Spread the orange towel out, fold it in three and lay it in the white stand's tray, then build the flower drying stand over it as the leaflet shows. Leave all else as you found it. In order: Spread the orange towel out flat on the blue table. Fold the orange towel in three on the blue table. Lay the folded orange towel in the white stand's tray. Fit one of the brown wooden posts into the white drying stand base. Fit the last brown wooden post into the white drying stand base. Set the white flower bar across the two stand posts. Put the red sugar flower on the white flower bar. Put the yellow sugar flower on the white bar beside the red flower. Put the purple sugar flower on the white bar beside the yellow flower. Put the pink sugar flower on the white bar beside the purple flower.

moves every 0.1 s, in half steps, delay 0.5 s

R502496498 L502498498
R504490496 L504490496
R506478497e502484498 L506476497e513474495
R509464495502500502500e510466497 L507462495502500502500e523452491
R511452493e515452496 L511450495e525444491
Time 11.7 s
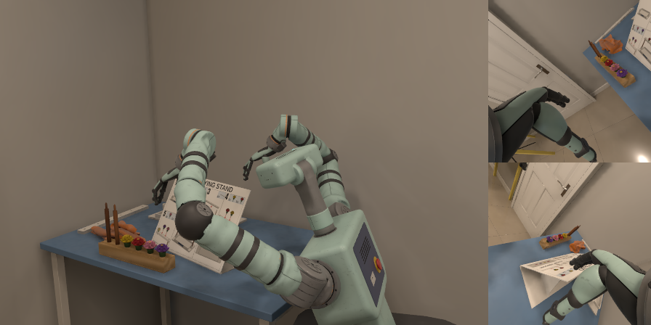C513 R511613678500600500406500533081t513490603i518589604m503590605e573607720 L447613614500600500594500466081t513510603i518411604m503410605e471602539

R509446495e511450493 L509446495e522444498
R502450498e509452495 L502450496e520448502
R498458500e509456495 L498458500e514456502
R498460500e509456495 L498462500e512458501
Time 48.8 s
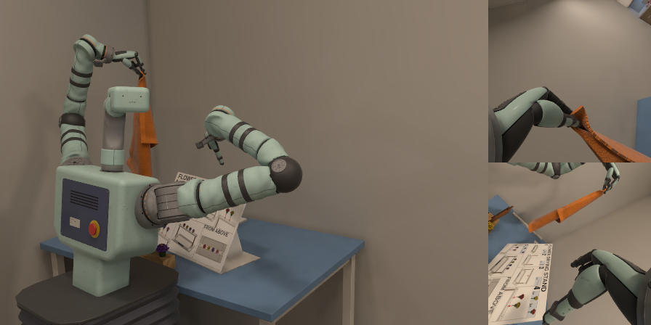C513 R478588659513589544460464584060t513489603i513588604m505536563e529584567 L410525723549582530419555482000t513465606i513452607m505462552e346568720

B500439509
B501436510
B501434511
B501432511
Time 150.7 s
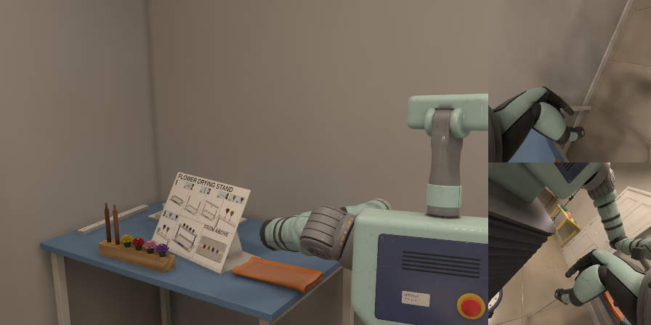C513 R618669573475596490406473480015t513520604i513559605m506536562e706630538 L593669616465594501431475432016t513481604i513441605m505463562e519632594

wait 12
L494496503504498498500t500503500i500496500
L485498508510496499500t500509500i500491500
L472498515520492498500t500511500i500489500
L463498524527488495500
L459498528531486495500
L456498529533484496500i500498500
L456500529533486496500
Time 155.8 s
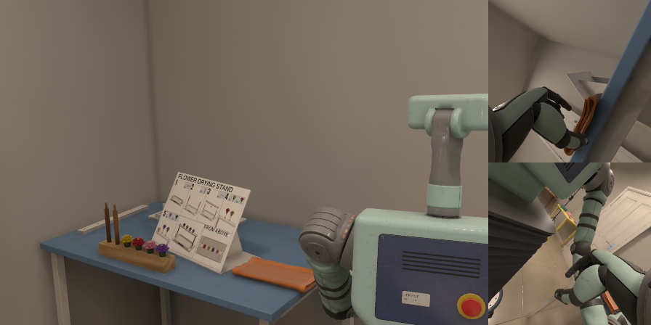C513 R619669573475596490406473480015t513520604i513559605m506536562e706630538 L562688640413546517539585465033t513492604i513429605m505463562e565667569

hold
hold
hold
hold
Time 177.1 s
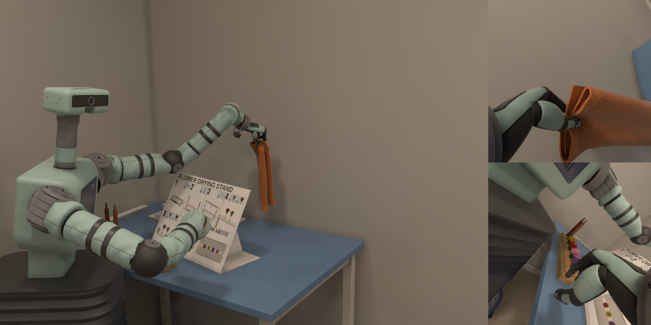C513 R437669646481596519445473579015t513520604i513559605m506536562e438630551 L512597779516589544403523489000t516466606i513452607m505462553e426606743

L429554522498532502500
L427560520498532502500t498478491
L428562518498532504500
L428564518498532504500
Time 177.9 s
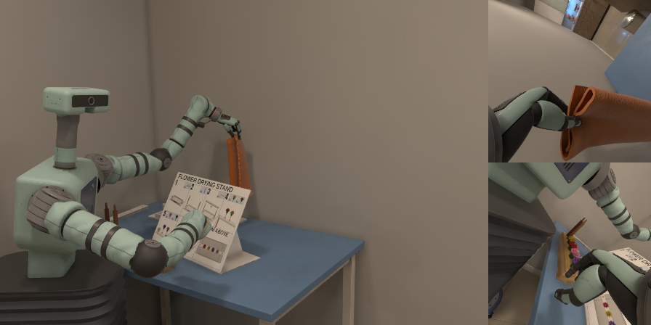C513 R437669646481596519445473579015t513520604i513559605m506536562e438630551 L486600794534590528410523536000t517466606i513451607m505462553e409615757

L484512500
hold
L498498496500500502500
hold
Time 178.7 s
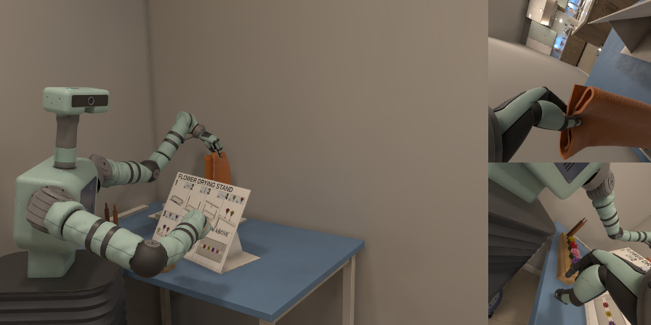C513 R437669645481596519445473579015t513520604i513559605m506536562e438630551 L469616798538591517422522559000t518466606i513451607m505462553e400623762

hold
hold
hold
hold
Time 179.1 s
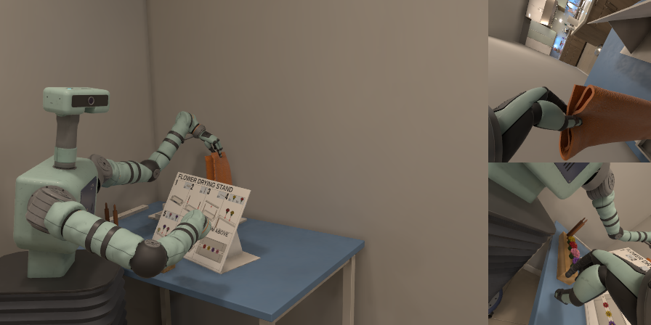C513 R437669646481596519445473579015t513520604i513559605m506536562e438630551 L469616798538591517422522559000t518466606i513451607m505462553e400623762

hold
hold
hold
hold
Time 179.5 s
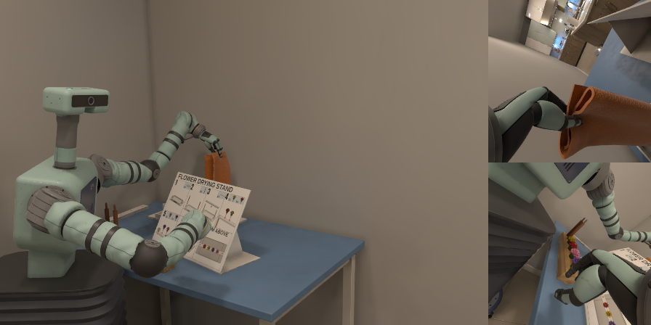C513 R437669646481596519445473579015t513520604i513559605m506536562e438630551 L469616798538591517422522559000t518466606i513451607m505462553e400623762

hold
hold
hold
hold
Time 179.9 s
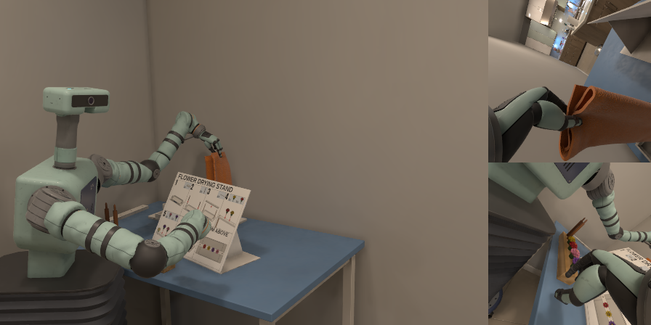C513 R437669646481596519445473579015t513520604i513559605m506536562e438630551 L469616798538591517422522559000t518466606i513451607m505462553e400623762

hold
hold
hold
hold
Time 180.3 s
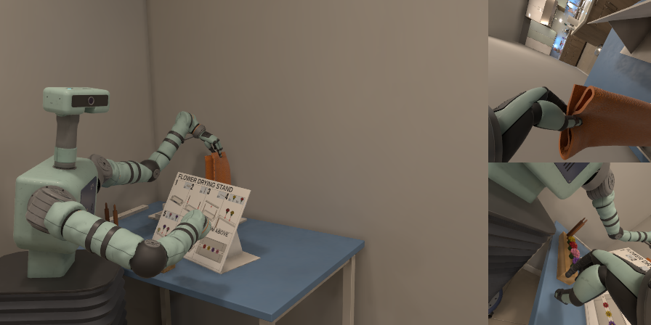C513 R437669646481596519445473579015t513520604i513559605m506536562e438630551 L469616798538591517422522559000t518466606i513451607m505462553e400623762

hold
hold
hold
hold
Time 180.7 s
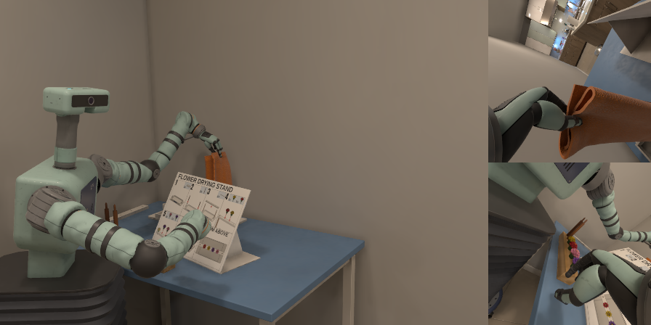C513 R437669646481596519445473579015t513520604i513559605m506536562e438630551 L469616798538591517422522559000t518466606i513451607m505462553e400623762

hold
hold
hold
hold
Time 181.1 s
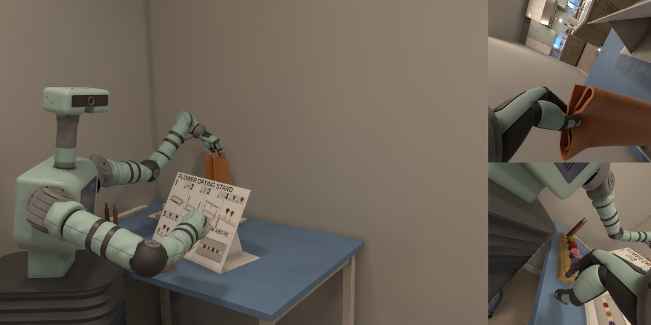C513 R437669646481596519445473579015t513520604i513559605m506536562e438630551 L469616798538591517422522559000t518466606i513451607m505462553e400623762

hold
hold
hold
hold
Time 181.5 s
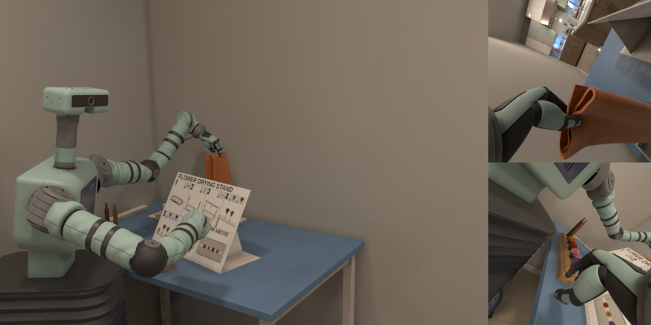C513 R437669646481596519445473579015t513520604i513559605m506536562e438630551 L469616798538591517422522559000t518466606i513451607m505462553e400623762

hold
hold
hold
hold
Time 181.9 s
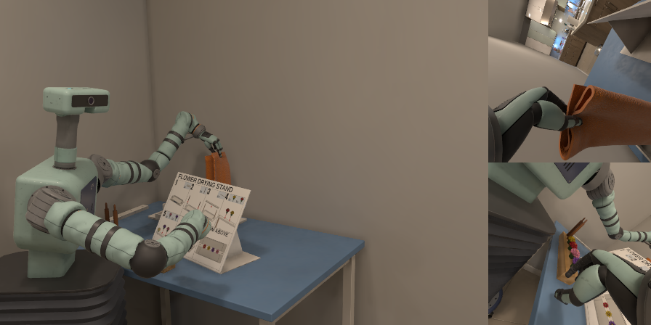C513 R437669646481596519445473579015t513520604i513559605m506536562e438630551 L469616798538591517422522559000t518466606i513451607m505462553e400623762

hold
hold
hold
hold
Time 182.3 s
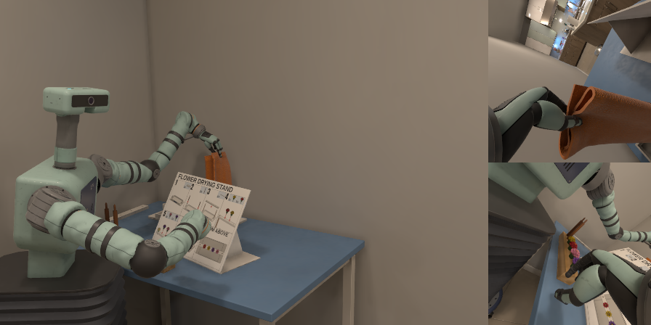C513 R437669646481596519445473579015t513520604i513559605m506536562e438630551 L469616798538591517422522559000t518466606i513451607m505462553e400623762

hold
hold
hold
hold
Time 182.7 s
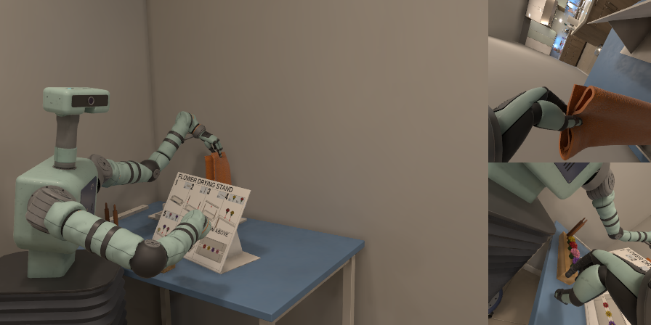C513 R437669646481596519445473579015t513520604i513559605m506536562e438630551 L469616798538591517422522559000t518466606i513451607m505462553e400623762

hold
hold
hold
L494498497500496500500
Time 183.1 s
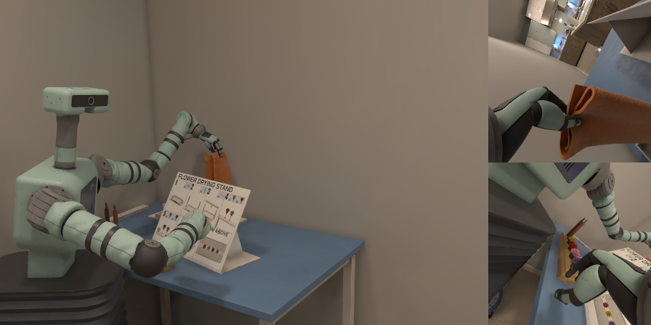C513 R437669646481596519445473579015t513520604i513559605m506536562e438630551 L469616798538591517422522559000t518466606i513451607m505462553e400623762

L490502497500490500500
L486508498500484500500
L482512500500478500500
L482514500500474500500
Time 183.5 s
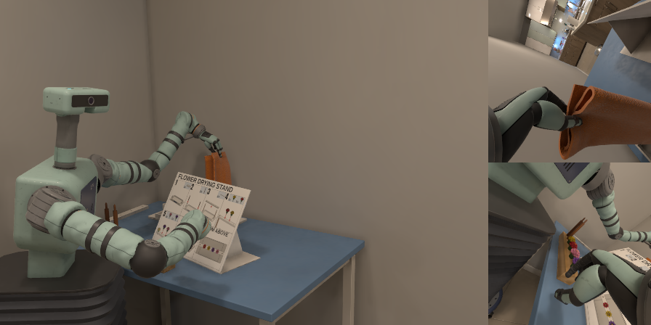C513 R437669646481596519445473579015t513520604i513559605m506536562e438630551 L469616798538591517422522559000t518466606i513451607m505462553e400623762

L482514500500476500500
L486510498500482500500
L490504499500488500500e499518492
L494500499500494500500
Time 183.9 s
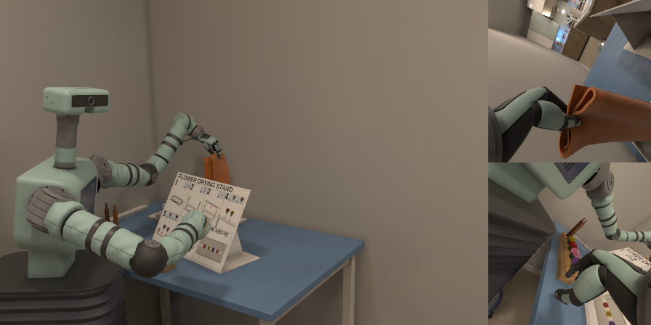C513 R437669646481596519445473579015t513520604i513559605m506536562e438630551 L467619799536591521415522549000t517466606i513451607m505462553e397629762

hold
hold
hold
hold
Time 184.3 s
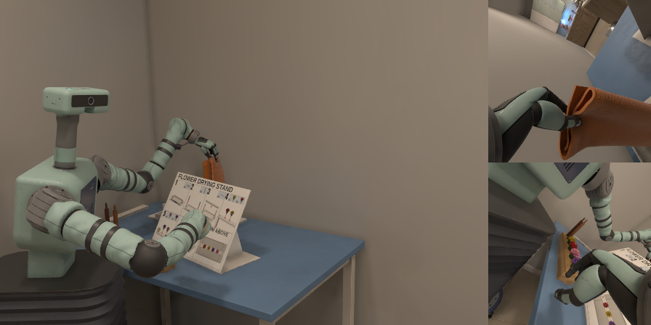C513 R437669646481596519445473579015t513520604i513559605m506536562e438630551 L464622799532591526409522536000t517466606i513451607m505462553e394635761

hold
L498494496
hold
hold
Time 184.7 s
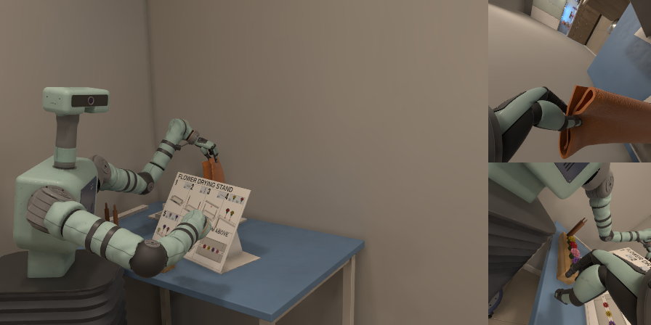C513 R437669646481596519445473579015t513520604i513559605m506536562e438630551 L464622799532591526409522535000t517466606i513451607m505462553e394636760

hold
hold
hold
hold
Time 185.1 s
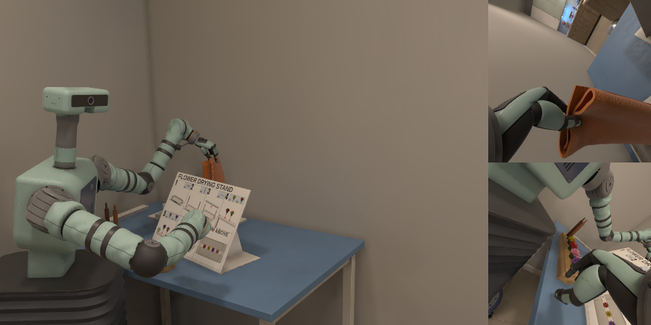C513 R437669646481596519445473579015t513520604i513559605m506536562e438630551 L464622799532591526409522535000t517466606i513451607m505462553e394635760

hold
hold
hold
hold
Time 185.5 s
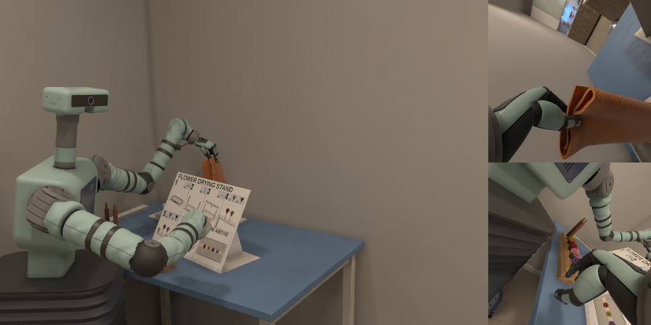C513 R437669646481596519445473579015t513520604i513559605m506536562e438630551 L464622799532591526409522535000t517466606i513451607m505462553e394635760

hold
L498504498
L496516498
L494530497
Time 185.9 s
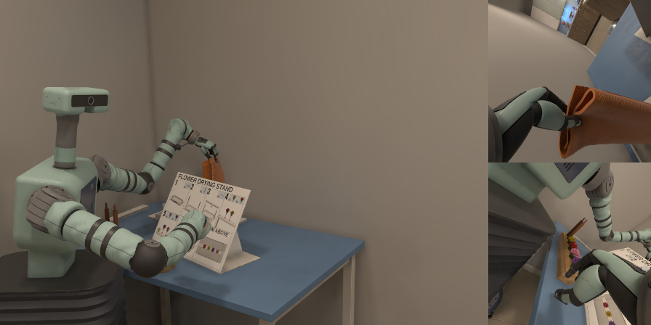C513 R437669646481596519445473579015t513520604i513559605m506536562e438630551 L464622799532591526409522535000t517466606i513451607m505462553e394635760

L490542499
L477546509502502500500
L464544520502504500500
L453540527500506500500e478522496
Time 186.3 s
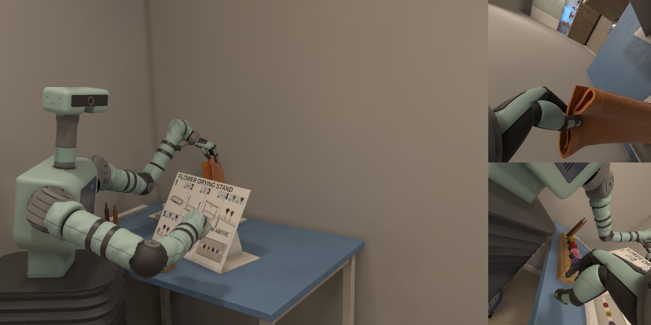C513 R437669646481596519445473579015t513520604i513559605m506536562e438630551 L464624799532591526409522535000t517466606i513451607m505462553e393637760

L446538530500506500500e478518498
L442538534500506500500e474514501
L440540533500508500500
L440540535502508500500
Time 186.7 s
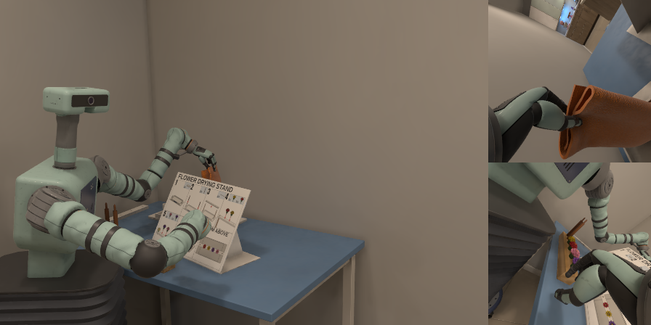C513 R437669646481596519445473579015t513520604i513559605m506536562e438630551 L460634802533591526410522537000t517466606i513451607m505462553e389644758

L437538537502508500500
L437538537502508500500
L437540537500508500500
L438540535500508500500
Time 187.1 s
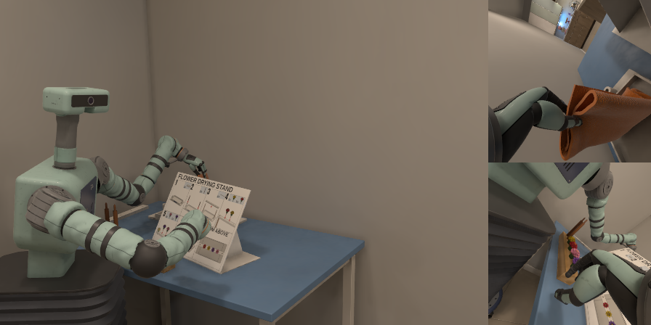C513 R437669646481596519445473579015t513520604i513559605m506536562e438630551 L448644810535591524412522542000t517466606i513451607m505462553e383647759

L442540534502506500500
L449540528502506502500
L455540523502506502500
L464542520502504500500
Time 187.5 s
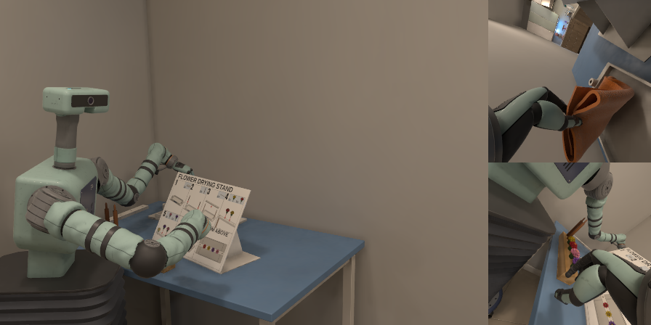C513 R437669646481596519445473579015t513520604i513559605m506536562e438630551 L434654819537590522415523548000t517466606i513451607m505462553e376647760

L470540517502502500500
L477540511500502500500
L483538506500502500500
L490534501502502502500
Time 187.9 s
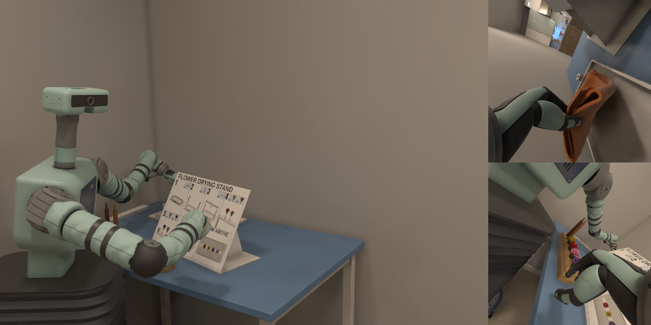C513 R437669646481596519445473579015t513520604i513559605m506536562e438630551 L423664826538590521418522552000t518466606i513451607m505462553e371644763

L496530498
L498520498
L498510498
L498502496
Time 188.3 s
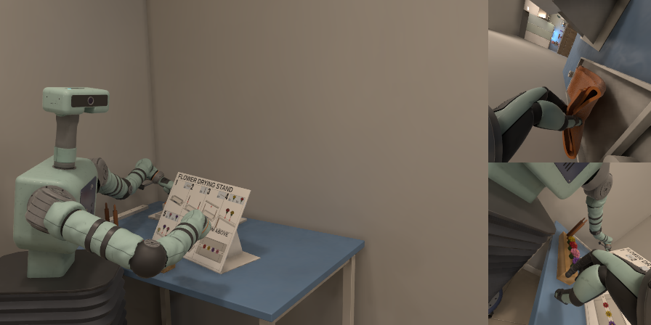C513 R437669646481596519445473579015t513520604i513559605m506536562e438630551 L418674829539590520419523554000t518466606i513451607m505462553e370641764

hold
hold
L498496498
Lt496489495i502513495m500500502
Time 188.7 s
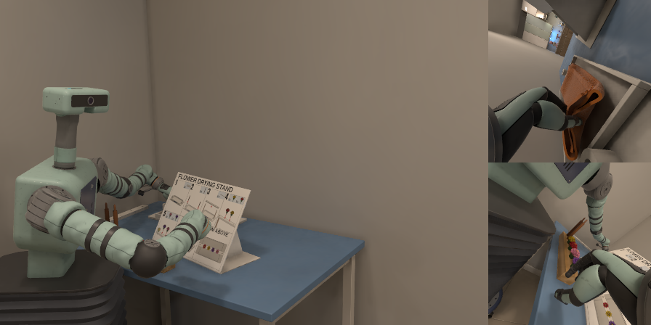C513 R437669646481596519445473579015t513520604i513559605m506536562e438630551 L417680829538590520419522554000t518466606i513451607m505462553e371640765

Lt496508499i500494499m500501504
Lt496516499i500484499m500502507
Lt495521499i500482499m500501507
Lt496522498i500483498
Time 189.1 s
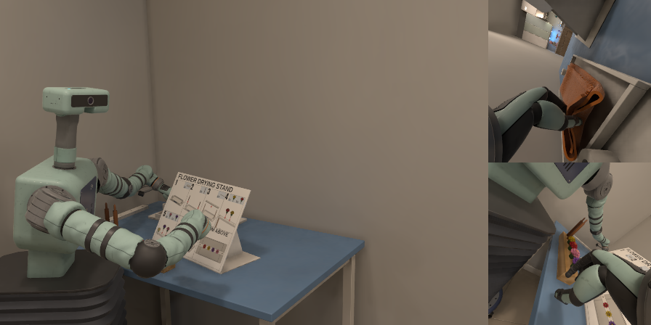C513 R437669646481596519445473579015t513520604i513559605m506536562e438630551 L417680829538590520419522554000t518466606i513451607m505462553e371641765

Lt498512499i499493499m500500503
Lt500504500i500499500m500500502
hold
L496492498
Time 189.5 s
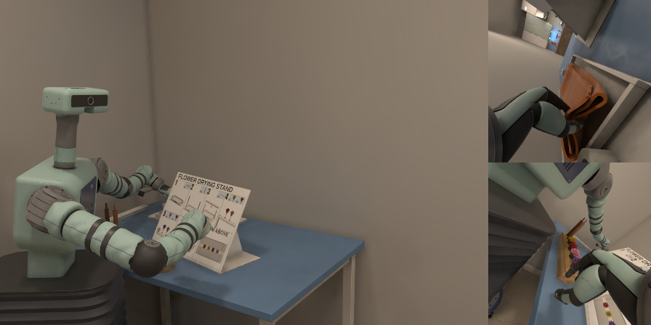C513 R437669646481596519445473579015t513520604i513559605m506536562e438630551 L417680829538590520419522554014t514478605i513439606m505464559e371640765

L494488501t500499500
L487482505
L481478508
L479472510
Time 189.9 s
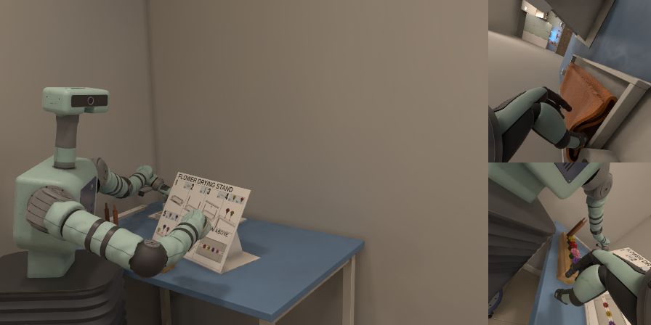C513 R437669646481596519445473579015t513520604i513559605m506536562e438630551 L417680829538590520419522554028t513489604i513433605m505464562e371640765

L481464508
L488456503
L492450499
L496456498
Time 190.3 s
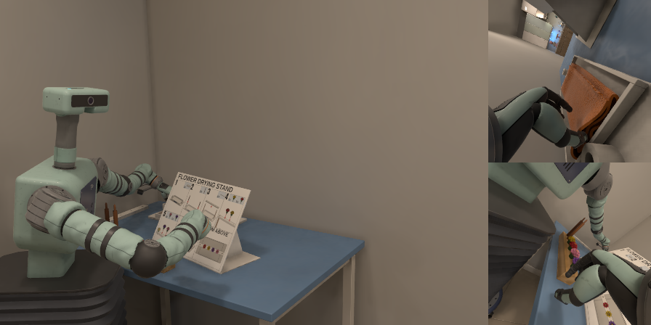C513 R437669646481596519445473579015t513520604i513559605m506536562e438630551 L415678831538590520419522555027t513488604i513433605m505464562e370637766

L498468498
L498482498
hold
hold
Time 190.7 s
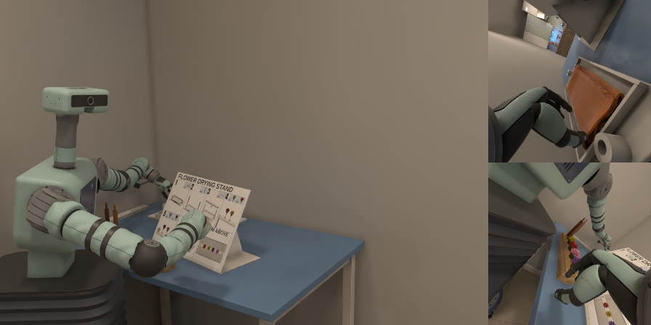C513 R437669646481596519445473579015t513520604i513559605m506536562e438630551 L412669832538590520419522554027t513488604i513433605m505464562e368634767

hold
R498490498 L498488496
R498480498e491494505 L498478496500500498500e502478500
R498470498e485486506 L496468498e500460502
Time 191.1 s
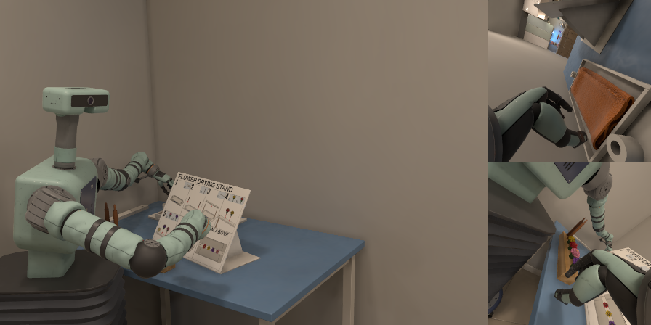C513 R437669646481596519445473579015t513520604i513559605m506536562e438630551 L412665832538590520419522554027t513488604i513433605m505464562e368633768

R494460497500500498500e483472508 L496458496e494450501
R494454497e485466508 L496454496e494448501
R498446498e487458509 L496446496e494446501
R498448498e489458509 L498446496e496448502
R500450498e489460509 L500448496e496448502
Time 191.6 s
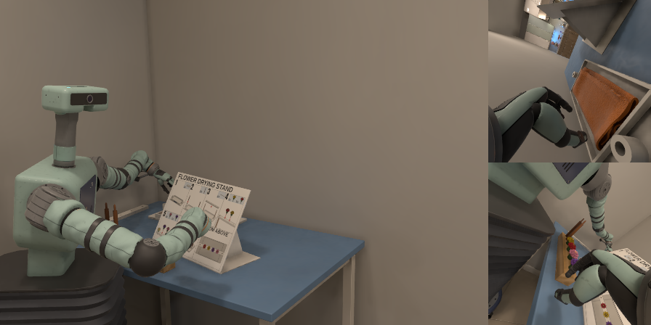C513 R437665646481596519445474579015t513520604i513559605m506536562e437628552 L413661833539590520419522555027t513488604i513433605m505464562e368629768

R500456498e489462509 L498452496e496448502
R498458498e489462507 L496456496e498448502
R496456498e491460507 L498456496e498448502
R496456500e491460507 L498454496e498448502
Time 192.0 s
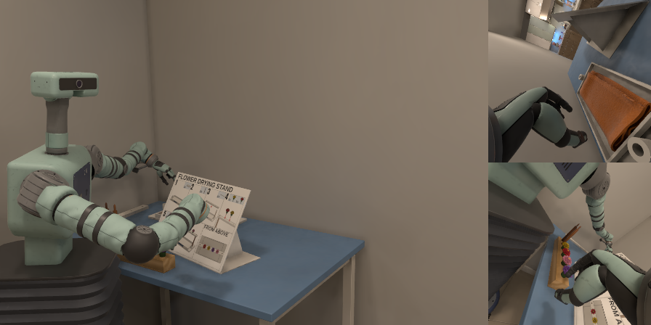C513 R437653645482596519445474579015t513520604i513559605m506536562e433619553 L412651833539590520419522554027t513488604i513433605m505464562e366618768

R498456498e491462509 L496454496e498448502
R500456498e491460507 L498454496e500446502
R498458498e493460507 L498456496e500446502
R498460498e493462507 L498456496e500448502
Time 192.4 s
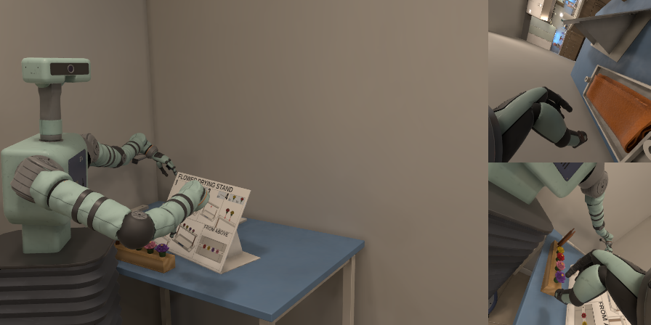C513 R437644645482596519445474579015t513520604i513559605m506536562e431610554 L412641833539590520419522554027t513488604i513433605m505464562e365606768

R498458498e493462507 L498454496e500450502
R498458498e493462505 L498456496e500450502
R498458498e493462505 L496458496e500450502
R498458498e493464507 L496458496e500450502
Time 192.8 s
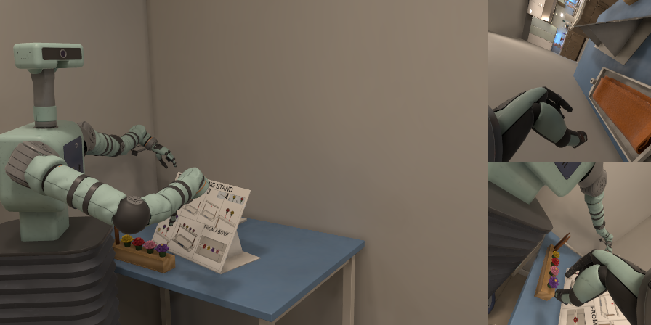C513 R437634646482596519445474579015t513520604i513559605m506536562e429601555 L412631833538590520419522554027t513488604i513433605m505464562e365595768

R498458498e495464508 L499456494e500448502
R498460498e495464508 L499458494e500446502
R498466498e493466507 L496462496e502440502
R498476498500500502500e495478506 L496472496e504454502
